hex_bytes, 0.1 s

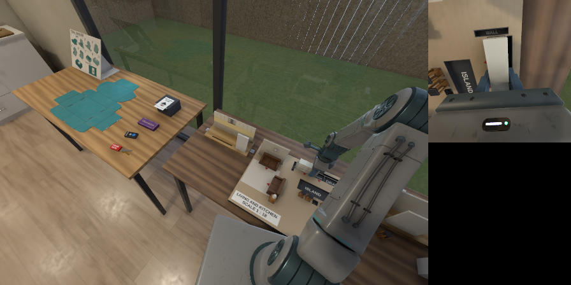R 484 740 416, 0 100 0, 54 0 84, 38. Base. Camera 777, 0 78 63, 100 0 0

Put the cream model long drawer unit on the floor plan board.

7FF804791800800800A8B800800800
